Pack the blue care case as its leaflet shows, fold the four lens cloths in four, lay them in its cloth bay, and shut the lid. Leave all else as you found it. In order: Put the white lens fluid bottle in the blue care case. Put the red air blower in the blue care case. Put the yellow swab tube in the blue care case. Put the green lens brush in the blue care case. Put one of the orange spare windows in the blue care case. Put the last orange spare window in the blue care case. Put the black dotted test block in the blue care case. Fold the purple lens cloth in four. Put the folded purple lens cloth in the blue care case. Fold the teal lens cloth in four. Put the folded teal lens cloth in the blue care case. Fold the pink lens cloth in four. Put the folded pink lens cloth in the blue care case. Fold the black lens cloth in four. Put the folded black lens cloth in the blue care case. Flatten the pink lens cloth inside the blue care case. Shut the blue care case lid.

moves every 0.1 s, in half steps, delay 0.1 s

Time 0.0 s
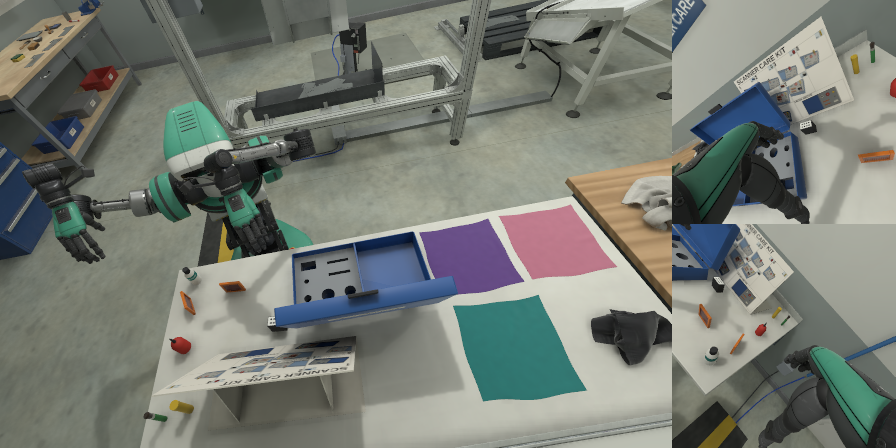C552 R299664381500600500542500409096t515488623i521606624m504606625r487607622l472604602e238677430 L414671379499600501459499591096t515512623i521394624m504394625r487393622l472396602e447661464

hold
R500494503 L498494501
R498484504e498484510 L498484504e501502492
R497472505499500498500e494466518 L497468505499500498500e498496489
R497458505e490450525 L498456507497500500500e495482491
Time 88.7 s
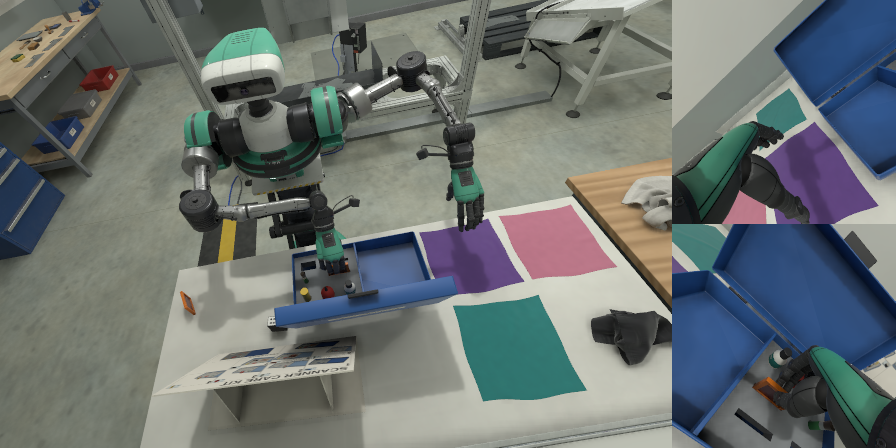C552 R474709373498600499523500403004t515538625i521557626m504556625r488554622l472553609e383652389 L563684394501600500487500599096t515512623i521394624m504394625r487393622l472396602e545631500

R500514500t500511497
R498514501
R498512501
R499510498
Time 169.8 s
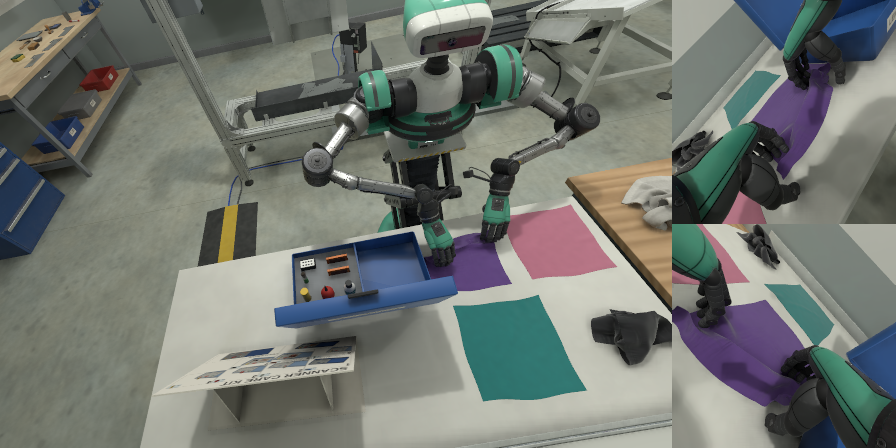C552 R556726389500600499542499409062t515508624i521585625m504584625r487584622l472587609e464658429 L596728406500600499529501596045t515484624i521423625m504423625r487423621l473421609e677678473

R498500513t500501500 L500500506
R499500511 L500500506
R499500511 L500500506
R499500511
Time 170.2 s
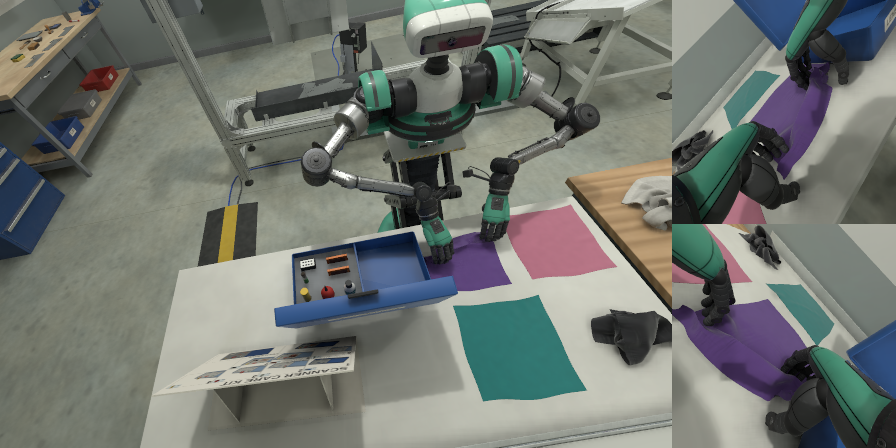C552 R556727391500600499542499409060t515509624i521584625m504584625r487584622l473587609e463658429 L596728406500600499529501596045t515483624i521423625m504423625r487423622l473421609e677678473

R498500510 L498500504
R498500507
L500500503
hold
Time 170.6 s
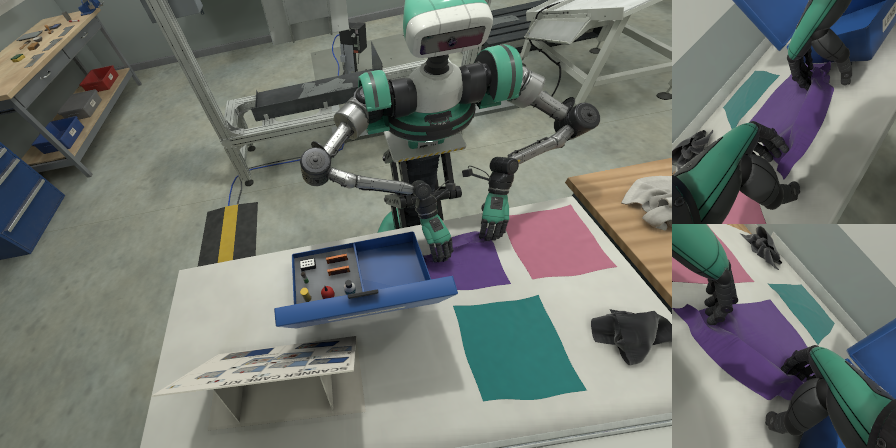C552 R556727393500600499542499409060t515509624i521584625m504584625r487584622l473587609e462659430 L596728407500600499529501596045t515483624i521423625m504423625r487423622l473421609e677678473

hold
R500488500 L500488500
R500476500 L500476500e505486493
R500468500 L500468500
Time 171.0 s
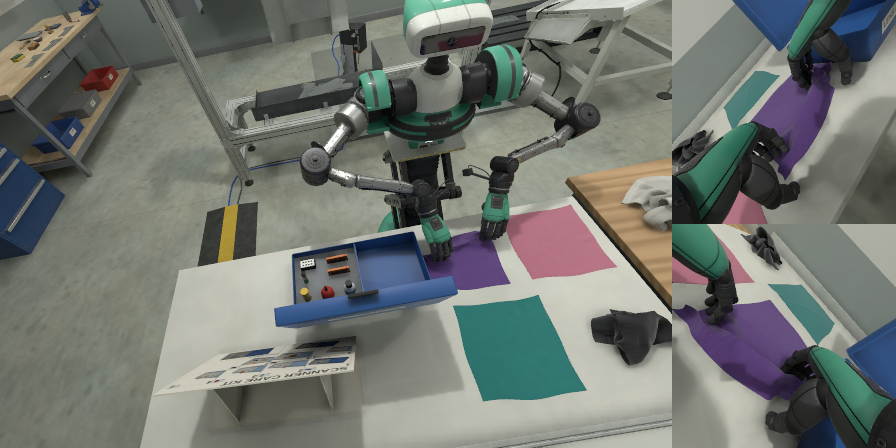C552 R556724393500600499542499409060t515509624i521584625m504584625r487584622l473587609e462658430 L596726407500600499529501596045t515483624i521423625m504423625r487423622l473421609e678677473

R501468502501500502500 L500470500503500500500
R503468503 L498474501504498499500
R502472506504500502500 L498480504507498499500
R501480510508500503500 L497484505509498498500
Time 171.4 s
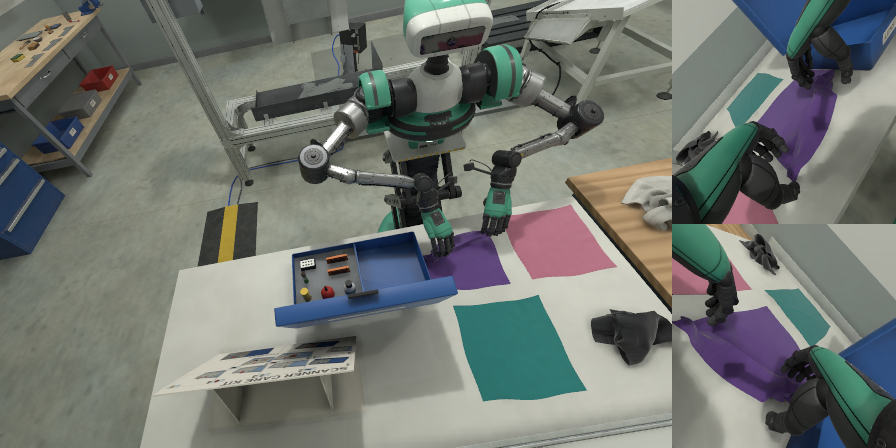C552 R556718394499600501542501409060t515509624i521584625m504584625r487584622l473587609e462655430 L596720408500600502528498596045t515483624i521423625m504423625r487423622l473421609e678675471

R502484511510500505500 L495488507510496497500
R503488513510500505500 L494492505512496495500
R502490514512500505500 L495494507513496497500
R502490514512500505500 L497492505511496498500
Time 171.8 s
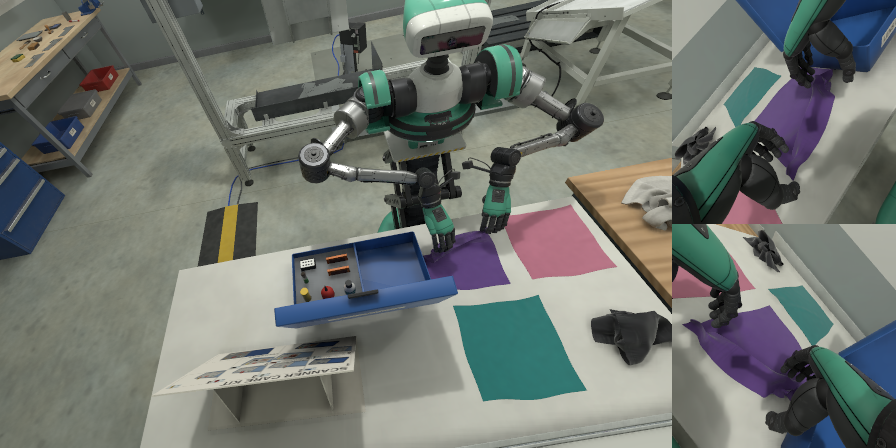C552 R556716397495599509542510410060t515509624i521584625m504584625r487584622l473587609e463653428 L595718409503599511525489596045t515483624i521423625m504423625r487423622l473421609e676676467

R502488514512500505500 L497492505510496497500
R502488514511500504500e509486492 L497492505510496497500
R503490513510500505500 L497494505510496497500
R502492511508500503500 L495494504509498498500
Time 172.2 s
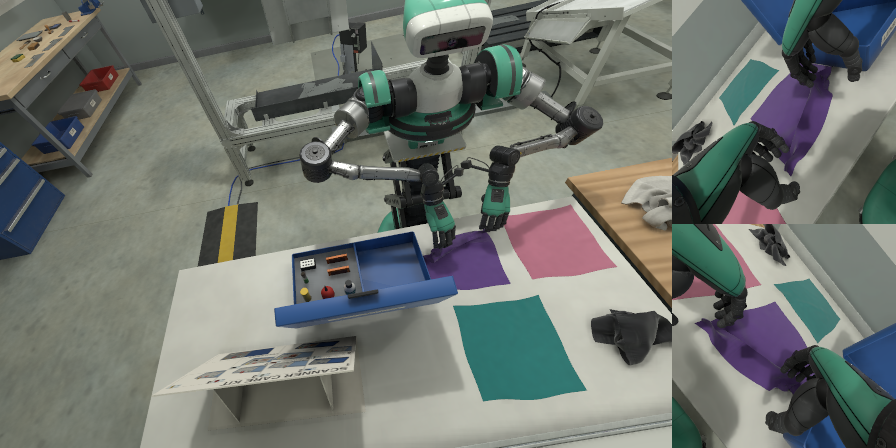C552 R556714400492598516541517411060t515509624i521584625m504584625r487584622l473587609e465651427 L594717410504598517523482596045t515483624i521423625m504423625r487423622l473421609e674676464

R502494509507500502500 L497496503
R501496504504500502500 L498498501503498500500
hold
hold
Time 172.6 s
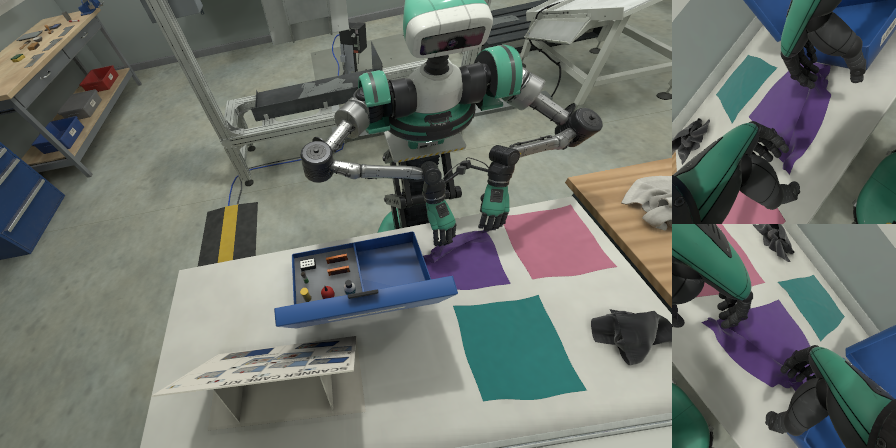C552 R556713401491598519541521411060t515509624i521584625m504584625r487584622l473587609e466650426 L594717411504598520522479595045t515483624i521423625m504423625r487423622l473421609e673676462

hold
R500506503 L506498492497500500500
R501510507 L511496485494500500500
R502512509 L514496480493500501500
R502512509 L514496477494502502500
